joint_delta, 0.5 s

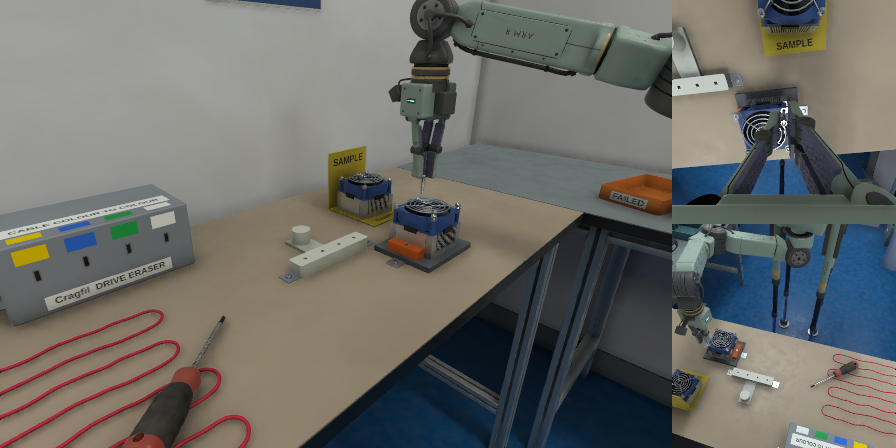R joints 61 104 -80 84 -77 102 27, 756 -172 937, 0 0 -100, -3 -100 0, 9. Torso joints 590. Base. Camera 314 400 1128, 71 -59 -40, -64 -77 1

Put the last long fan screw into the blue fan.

R502491493508493490502497 B500500500
